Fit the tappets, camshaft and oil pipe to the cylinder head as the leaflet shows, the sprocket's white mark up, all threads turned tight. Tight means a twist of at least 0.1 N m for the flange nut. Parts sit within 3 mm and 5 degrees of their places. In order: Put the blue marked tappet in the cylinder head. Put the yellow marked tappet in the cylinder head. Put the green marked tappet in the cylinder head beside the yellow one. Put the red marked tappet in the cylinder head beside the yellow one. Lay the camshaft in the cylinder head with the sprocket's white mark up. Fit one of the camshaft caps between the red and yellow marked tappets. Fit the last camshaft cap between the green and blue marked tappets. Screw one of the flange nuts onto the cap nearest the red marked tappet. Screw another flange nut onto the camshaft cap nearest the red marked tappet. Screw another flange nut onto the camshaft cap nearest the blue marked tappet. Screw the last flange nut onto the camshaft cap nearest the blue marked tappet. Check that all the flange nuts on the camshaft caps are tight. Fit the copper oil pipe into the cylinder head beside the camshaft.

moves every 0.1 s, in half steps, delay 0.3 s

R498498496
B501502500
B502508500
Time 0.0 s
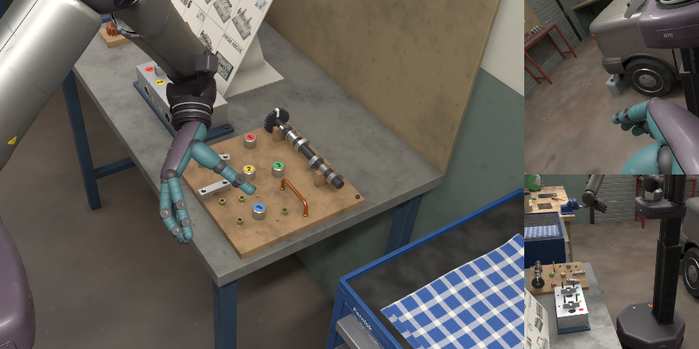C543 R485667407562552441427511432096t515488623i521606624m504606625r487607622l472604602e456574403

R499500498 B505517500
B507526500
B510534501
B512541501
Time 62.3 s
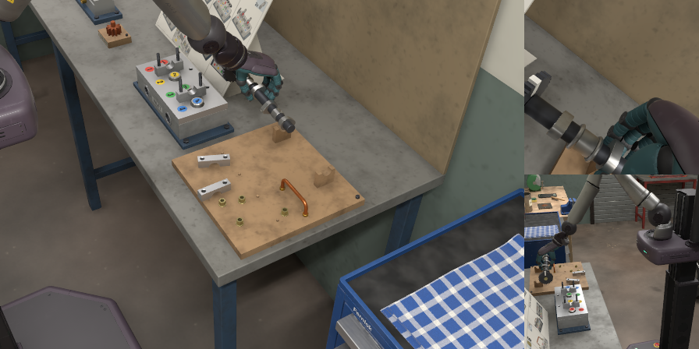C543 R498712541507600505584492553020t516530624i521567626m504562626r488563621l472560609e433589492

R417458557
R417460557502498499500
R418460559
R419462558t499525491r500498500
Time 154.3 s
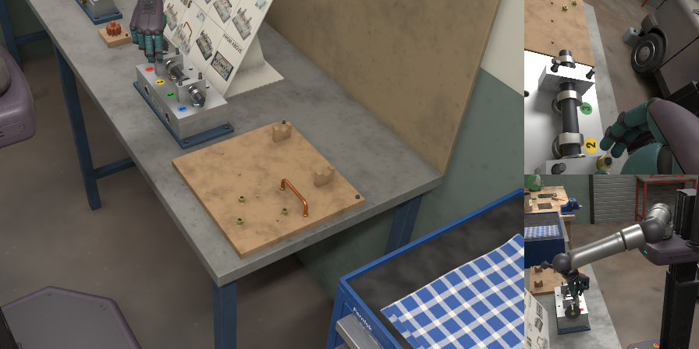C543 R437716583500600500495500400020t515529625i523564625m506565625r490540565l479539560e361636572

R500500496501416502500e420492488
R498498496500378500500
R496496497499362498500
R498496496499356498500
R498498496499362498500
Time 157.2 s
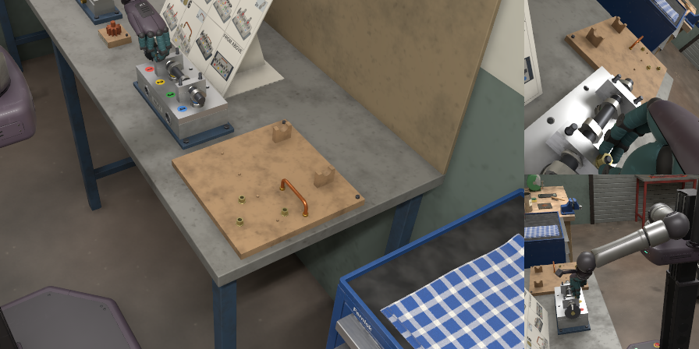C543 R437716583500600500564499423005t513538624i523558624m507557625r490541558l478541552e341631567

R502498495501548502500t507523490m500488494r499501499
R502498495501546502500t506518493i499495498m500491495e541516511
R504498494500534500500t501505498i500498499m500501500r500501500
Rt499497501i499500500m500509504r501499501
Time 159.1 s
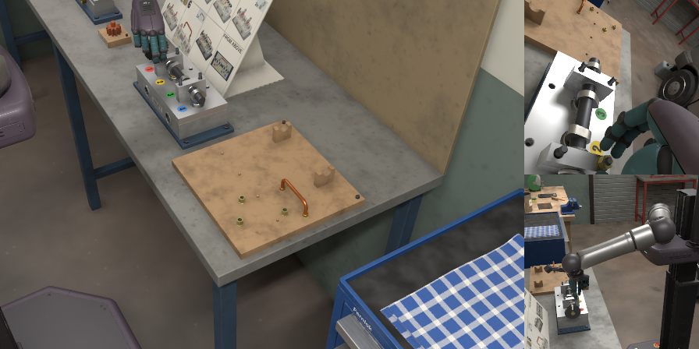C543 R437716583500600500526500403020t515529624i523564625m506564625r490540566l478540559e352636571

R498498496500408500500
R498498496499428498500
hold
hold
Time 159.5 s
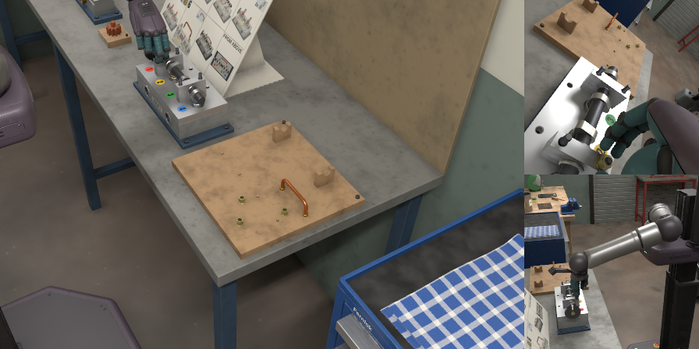C543 R437716583500600500553500415020t515529624i523564625m506564625r490540566l478539560e346634569

Rt500504500i500497500m500495500
R501498497
Ri500496500m500495500
Rt500503500i500496500m500495500
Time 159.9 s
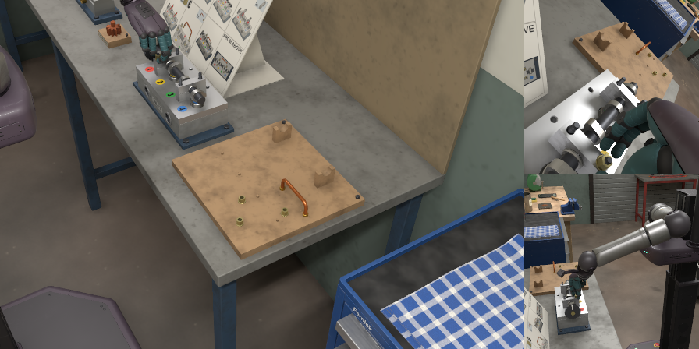C543 R437716583500600500572500430020t515529624i523564625m506564625r490540566l478539560e340630567

Rt500503500i500496500m500495500
Rt500503500i500496500m500495500
Rt501500500i500501500m500499499
Rt501510497i499497499m500495497r500500499l501500499
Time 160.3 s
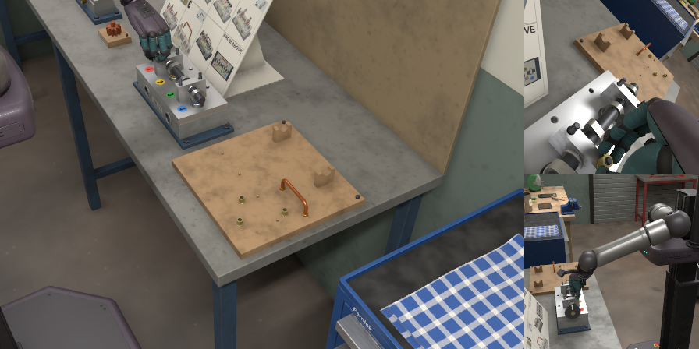C543 R437716583501600500572499431010t515534624i523559625m506557626r490540566l478539560e340630567

Rt502519493i499493497m500491495r500500497l501500497
Rt503524490i498489496m500489494
R501498497500502500500r500500497l501500497
R501498497500516500500i498490496m499487493r500500497l501501497
R501498497503534501500t502523491m498487494e521522512
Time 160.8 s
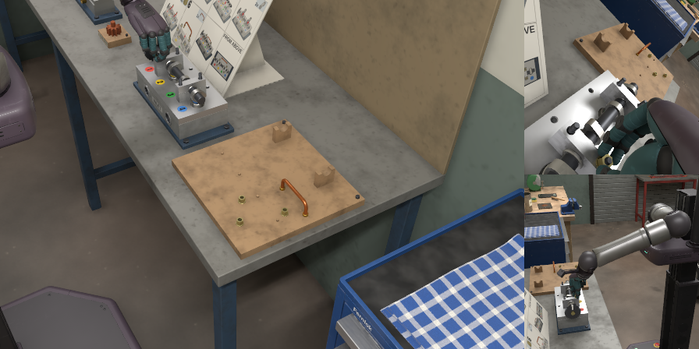C543 R437716583501600500572499431006t515536624i524557625m506556625r490540564l479539558e340630567

R501498497503550501500r500500497l500500498
R501498497502560499500l500500498
R500498496500562500500r500501497l500500498
R500498496500558500500
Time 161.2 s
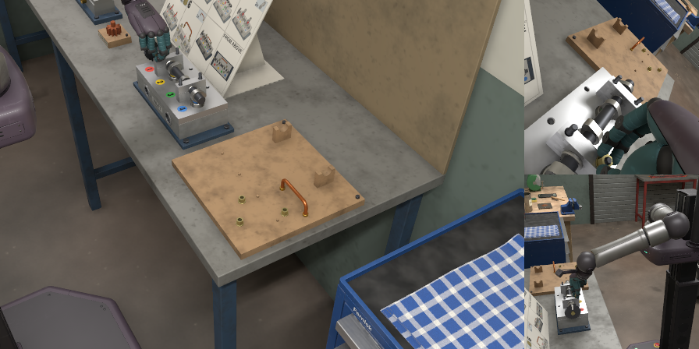C543 R437716583500600499568499427005t515536624i524556625m506556625r490540561l479540555e341631567

R500498496500554500500l500501499
R500498496501550502500
R498498496501550502500t507523491r500501499l500501499
R498498496503548501500
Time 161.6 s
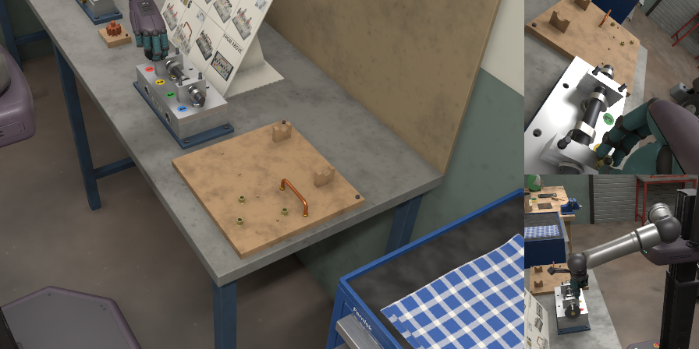C543 R437716583501600500539499408004t512536623i524556624m505555625r490541558l479540552e347635570

R498498496502548499500
R503498496502544499500t506517493i498493497m501494496l500501499
R502498495500534500500t502505498i499497499m500499499l500501500
Rt500498500i500501500m500502501l500500501
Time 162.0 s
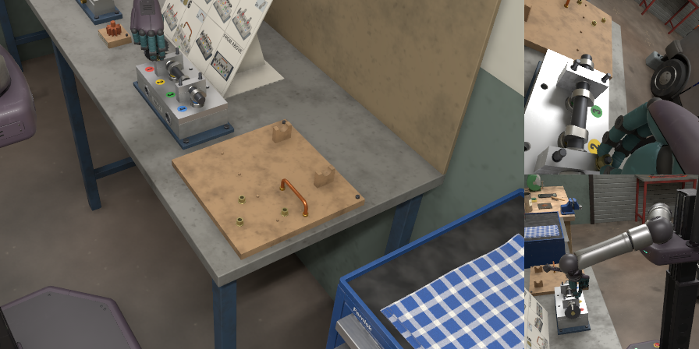C543 R437716583500600500515500401001t511538623i524556624m505552624r490542557l478541551e355636571

Rt500496500i500502500m499504501l500499501
Rt501495500i500505500m499507501
R501498497t503494500i500507500m500511500r500500503l500500502
Rt505495501i500505501m501508500r500499504l501497503
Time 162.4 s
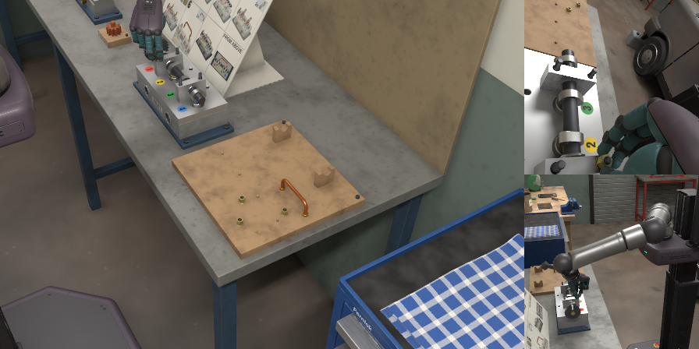C543 R437716583500600500498500400004t511536623i524557625m505553624r490542557l478542551e360636572

Rt504498501m502505500r500499507l501499505
Rt502500501
Rr500500504l500500503
Rl500500502
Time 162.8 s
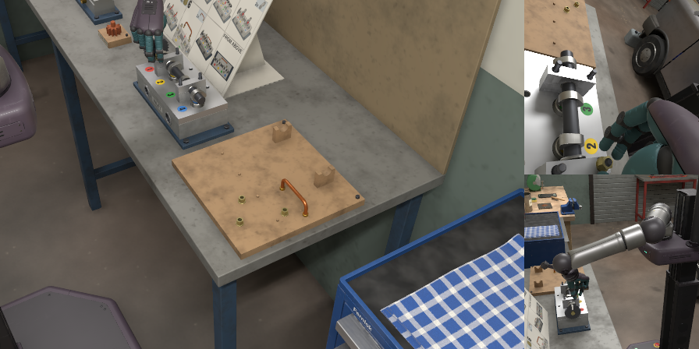C543 R437716583500600500497500400019t513529624i524563625m505563625r490541559l478540554e361636572

Rr500500502
Rl500500501
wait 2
R498476496500496500500e490494498
R501454493500488500500t500499500i500502500m500501501e482480495
R513434471500462500500e459462489
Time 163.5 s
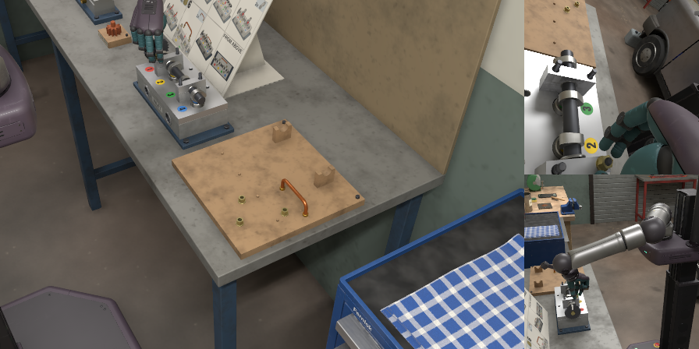C543 R437716583500600500497500400020t515529625i524564626m506565625r490541566l478539559e360636572

R530430443502436499500m500501500e437450482
R549450406500412500500
R566474378500400500500
R576500357499398498500
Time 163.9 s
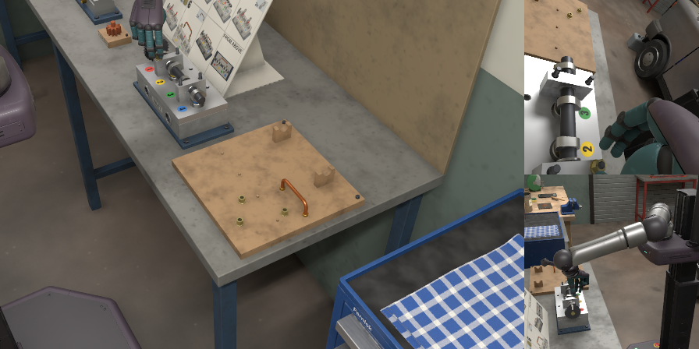C543 R437711582500600500503500400022t515528625i524565626m506566626r490541566l478539559e358634572

R581518348499400498500
R582530345499404498500
R580536346499408498500
R572536362498418496500
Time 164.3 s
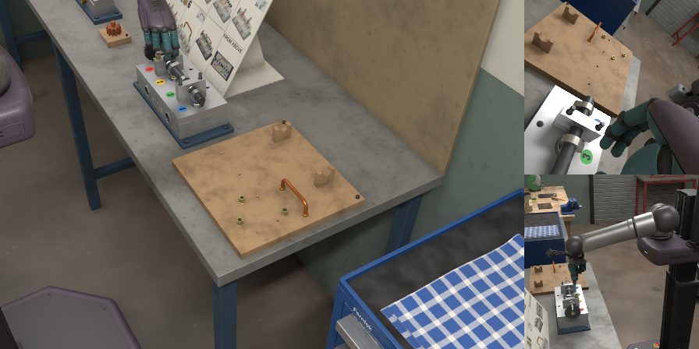C543 R445705570499600501542501409023t515528625i524566626m506566625r490541566l478539559e350624568

R560530378498430496500
R553526395498440496500
R548522404498446496500
R547520410500448496500
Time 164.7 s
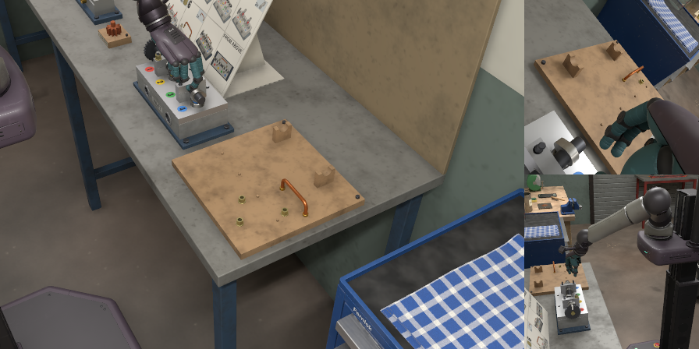C543 R459711545498600501584502445023t515528625i524566626m506566625r490541566l478539559e362609564

R547518414501448497500e683430347
R549518415503448496500e665454346
R554520411504444498500e651478345
R557524403504438498500e643498342
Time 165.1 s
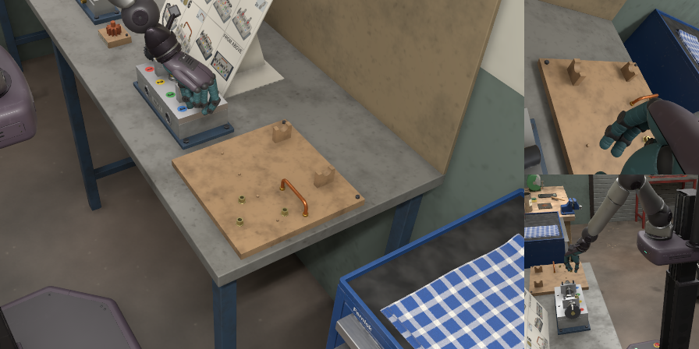C543 R466715531499600499595501470023t515528625i524566626m506566625r490541566l478539559e391591549

R560532392504432500500e635512326
R563538384503426501500
R564544377503424501500
R564550377502420499500e594556308
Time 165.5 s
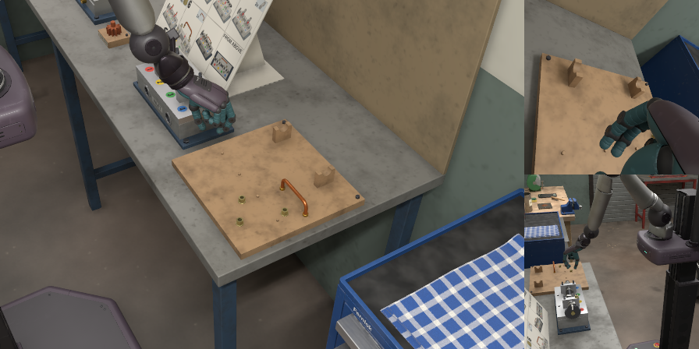C543 R475718516500600499600500502023t515528625i524566626m506566625r490541566l478539559e416586526

R558558379502420499500
R544560404500430500500
R525558434500446500500
R509540464498466501500
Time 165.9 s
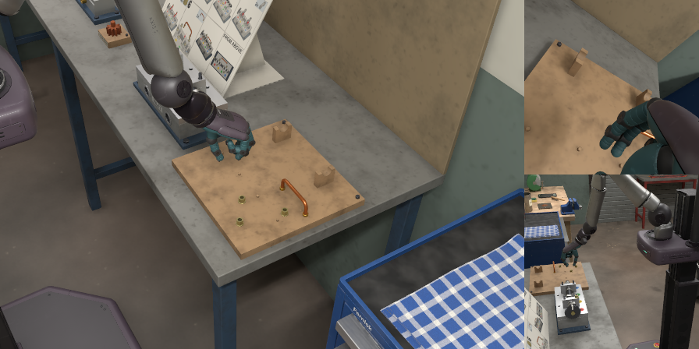C543 R485725500500600500591500540023t515528625i524566626m506566625r490541566l478539559e433591498

hold
R498508492500492500500
hold
hold
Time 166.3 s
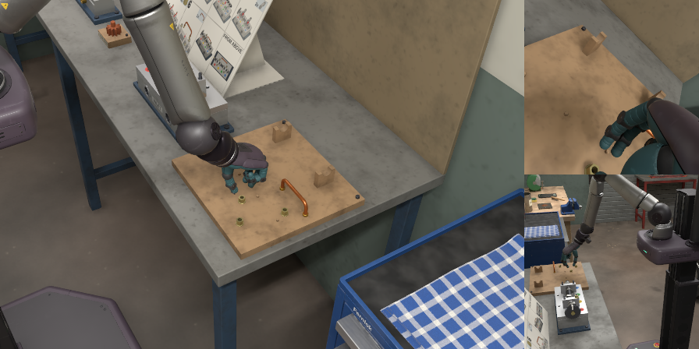C543 R491733488500600501574500567023t515528625i524566626m506566625r490541566l478539559e442601483

R497500499
R498502501
R498512501500506500500
R499526503498510501500
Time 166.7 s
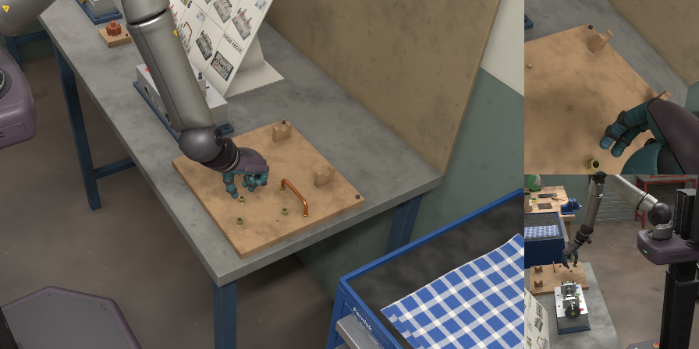C543 R491734487500600501572500570023t515528625i524566626m506566625r490541566l478539559e443603482

R498534501498510501500
R496536502
R498526501500504500500
hold
